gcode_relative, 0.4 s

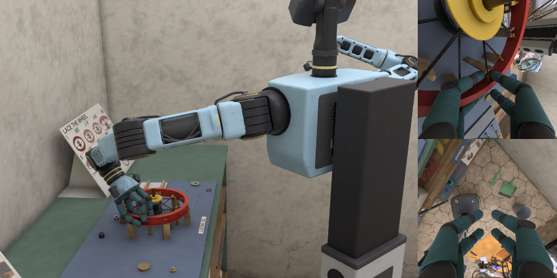R 333 -340 333, 0 0 -100, 1 -100 0, 13, tips 19 -14 131, 19 15 131, -19 15 131, -19 -14 131. L 366 384 86, -60 -27 -75, -64 -40 66, 9, tips 18 13 131, 19 -12 131, -19 -13 131, -19 13 131. Base. Camera -687 904 683, 77 -56 -30, -59 -81 -2

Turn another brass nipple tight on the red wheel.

T1 G91 G1 X-0.4 Y-0.5 Z0.0
T2 G91 G1 X-0.5 Y0.3 Z0.1 A-0.8 B0.7 C-0.3 S0.5
T2 M100 (thumb) 0.0 -4.0 -2.0
T2 M100 (index) 0.0 5.2 -2.1
T2 M100 (middle) 0.0 5.9 -2.0
T2 M100 (ring) 0.0 -6.0 -2.2
